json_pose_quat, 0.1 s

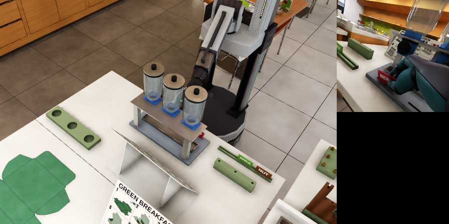R 694 281 833, 24 45 -86, 88 27 39, 1, tips 15 40 122, 23 59 122, 5 53 123, -8 29 64, -17 31 57. Base. Camera 1637 780 2067, -55 -40 -73, -64 77 6
{"arm": {"position": [0.694, 0.281, 0.833], "rotation": [0.029, -0.542, -0.797, -0.265], "gripper": 0.001, "thumb": [0.015, 0.040, 0.122], "index": [0.023, 0.059, 0.122], "middle": [0.005, 0.053, 0.123], "ring": [-0.008, 0.029, 0.064], "little": [-0.017, 0.031, 0.057]}, "base": [0.000, 0.000, 0.000]}

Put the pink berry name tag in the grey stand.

{"arm": {"position": [0.697, 0.283, 0.831], "rotation": [0.056, -0.550, -0.795, -0.248], "gripper": 0.000, "thumb": [0.013, 0.052, 0.117], "index": [0.023, 0.056, 0.121], "middle": [0.005, 0.043, 0.118], "little": [-0.016, 0.031, 0.058]}}
